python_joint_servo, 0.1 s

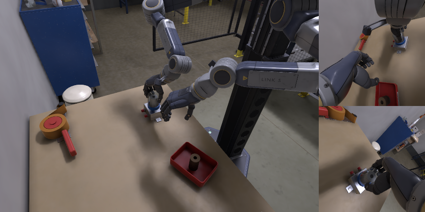R joints -3 71 -109 78 52 -98 146, 438 -16 881, 0 0 -100, 57 -82 0, 47, tips 16 16 124, 20 80 125, 3 78 125, -12 72 121, -28 74 109. L joints 77 78 -109 116 62 -42 13, 420 208 974, 0 -1 -100, -83 56 0, 47, tips 15 -16 124, 21 -78 125, 4 -78 125, -12 -79 122, -28 -81 109. Torso joints 670. Base. Camera 648 656 1471, -25 -70 -67, -94 33 1
right.servo_j([-0.056, 1.232, -1.909, 1.356, 0.913, -1.713, 2.544])
right.gripper.move(0.047)
right.move_thumb(0.016, 0.016, 0.124)
right.move_index(0.020, 0.080, 0.125)
right.move_middle(0.003, 0.078, 0.125)
right.move_ring(-0.012, 0.072, 0.121)
right.move_little(-0.028, 0.074, 0.109)
left.servo_j([1.340, 1.357, -1.905, 2.024, 1.087, -0.733, 0.230])
left.gripper.move(0.047)
left.move_thumb(0.015, -0.016, 0.124)
left.move_index(0.021, -0.078, 0.125)
left.move_middle(0.004, -0.078, 0.125)
left.move_ring(-0.012, -0.079, 0.122)
left.move_little(-0.028, -0.081, 0.109)
torso.move(0.670)
base.move(0.000, 0.000, 0.000)

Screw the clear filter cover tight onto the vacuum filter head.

right.servo_j([-0.096, 1.204, -1.843, 1.258, 0.967, -1.777, 2.635])
right.gripper.move(0.033)
right.move_thumb(0.022, 0.053, 0.112)
right.move_index(0.020, 0.055, 0.120)
right.move_middle(0.004, 0.067, 0.123)
left.servo_j([1.339, 1.356, -1.906, 2.023, 1.086, -0.732, 0.230])
left.move_thumb(0.016, -0.016, 0.124)
left.move_ring(-0.012, -0.078, 0.122)
left.move_little(-0.027, -0.081, 0.109)
